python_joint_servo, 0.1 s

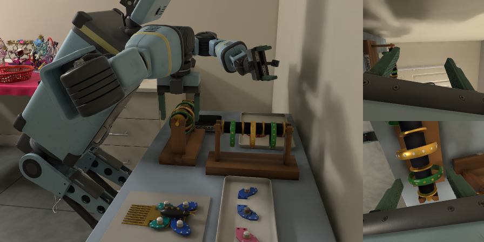R joints 150 66 -88 136 -66 96 163, 362 -252 122, 0 5 -100, 100 0 0, 83. L joints 134 41 -102 102 -111 -21 103, 616 12 225, 36 -91 18, -24 9 97, 86. Torso joints 232. Base. Camera 530 -1178 431, -16 93 -33, 99 17 -2
right.servo_j([2.617, 1.146, -1.534, 2.381, -1.152, 1.670, 2.845])
right.gripper.move(0.083)
left.servo_j([2.341, 0.724, -1.787, 1.782, -1.936, -0.366, 1.802])
left.gripper.move(0.086)
torso.move(0.232)
base.move(0.000, 0.000, 0.000)

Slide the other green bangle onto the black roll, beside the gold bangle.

right.servo_j([2.706, 1.127, -1.516, 2.320, -1.060, 1.727, 2.830])
left.servo_j([2.342, 0.724, -1.786, 1.783, -1.936, -0.365, 1.802])
